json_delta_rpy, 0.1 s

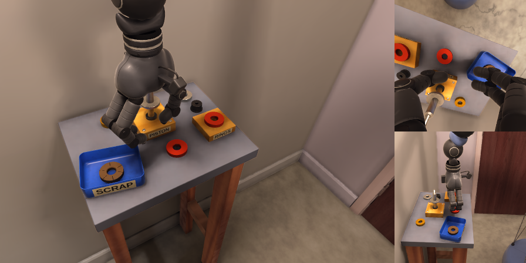R 760 42 84, 0 0 -100, 0 100 0, 48, tips 0 -36 159, 15 35 161, -15 35 160. Camera 428 280 476, 47 -54 -70, -72 -69 5

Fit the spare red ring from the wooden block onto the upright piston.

{"arm": {"position": {"x": -3.6, "y": -21.5, "z": 0.6}}}
